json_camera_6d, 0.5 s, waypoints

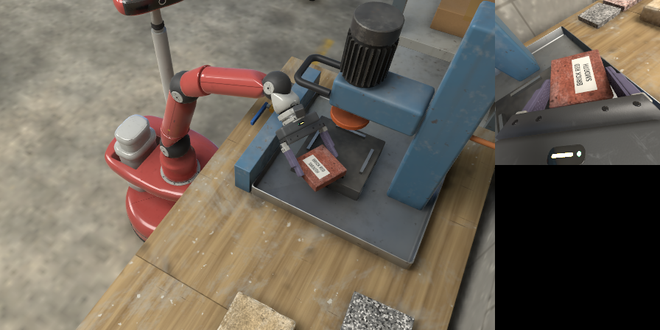R 178 -6 1099, 46 89 -2, -84 43 -32, 100. Camera 1849, 1 -59 -81
{"arm": {"position": [0.178, -0.006, 1.099], "rotation": [0.276, -0.169, -0.946, -0.843, 0.430, -0.323], "gripper": 0.100}}

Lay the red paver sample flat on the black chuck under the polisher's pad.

{"arm": {"position": [0.236, -0.066, 1.149], "rotation": [0.330, -0.207, -0.921, -0.760, 0.520, -0.389], "gripper": 0.090}}
